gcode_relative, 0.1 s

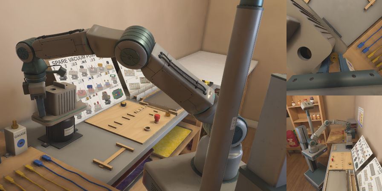R 427 510 149, 6 -11 -99, -99 10 -7, 24. Base. Camera -482 594 563, 82 -44 -35, -44 -89 9

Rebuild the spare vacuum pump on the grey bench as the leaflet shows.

G91 G1 X0.0 Y0.0 Z0.0 A0.0 B-0.1 C-0.2 S34.5
